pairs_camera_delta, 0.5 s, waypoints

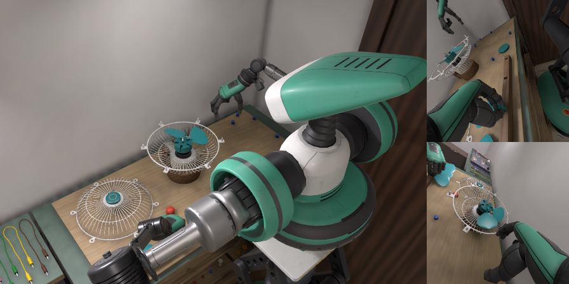R 56 -117 1524, -5 75 66, -98 8 -16, 78, tips 15 0 124, 23 93 125, 6 93 125, -10 40 65, -22 39 59. L -120 323 1275, -3 75 66, -38 60 -70, 0, tips 15 -39 123, 23 -56 126, 6 -52 124, -10 -40 64, -21 -39 58. Base. Camera 1159, 4 -74 -67

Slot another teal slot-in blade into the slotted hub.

R: position x=+0 y=+0 z=+0 grip=+1 thumb thumb_x=+0 thumb_y=+0 thumb_z=+0 middle middle_x=+0 middle_y=+0 middle_z=+0 ring ring_x=+0 ring_y=+0 ring_z=-1 little little_x=+0 little_y=+0 little_z=+0 | L: position x=+1 y=-67 z=-15 rotation rx=+1.0 ry=-5.0 rz=-4.4 thumb thumb_x=+1 thumb_y=-9 thumb_z=-2 index index_x=-2 index_y=+9 index_z=-4 middle middle_x=+0 middle_y=+2 middle_z=-1 ring ring_x=+0 ring_y=+0 ring_z=-6 little little_x=+1 little_y=+0 little_z=-4 | base forward=+0 left=+0 turn_left=+0.0
